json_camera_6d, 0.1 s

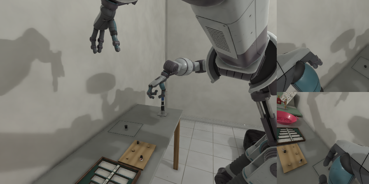R 128 47 1030, 3 98 17, -99 5 -15, 14, tips 24 34 133, 26 83 135, 9 54 93. L -145 -199 657, 5 96 28, 77 14 -63, 119, tips 21 14 152, 30 -130 154, 6 -130 154. Camera 622, -5 -96 -28
{"right": {"position": [0.128, 0.047, 1.030], "rotation": [0.156, 0.168, -0.973, -0.987, 0.053, -0.149], "gripper": 0.014, "thumb": [0.024, 0.034, 0.133], "index": [0.026, 0.083, 0.135], "middle": [0.009, 0.054, 0.093]}, "left": {"position": [-0.145, -0.199, 0.657], "rotation": [0.641, -0.241, 0.729, 0.766, 0.143, -0.626], "gripper": 0.119, "thumb": [0.021, 0.014, 0.152], "index": [0.030, -0.130, 0.154], "middle": [0.006, -0.130, 0.154]}}

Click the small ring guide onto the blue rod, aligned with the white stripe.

{"right": {"position": [0.120, 0.090, 0.992], "rotation": [0.051, 0.184, -0.982, -0.999, 0.021, -0.048], "gripper": 0.015, "thumb": [0.024, 0.034, 0.133], "index": [0.026, 0.082, 0.135], "middle": [0.009, 0.054, 0.093]}, "left": {"position": [-0.145, -0.199, 0.657], "rotation": [0.641, -0.243, 0.728, 0.766, 0.144, -0.626], "gripper": 0.119, "thumb": [0.021, 0.014, 0.152], "index": [0.030, -0.130, 0.154], "middle": [0.006, -0.130, 0.154]}}
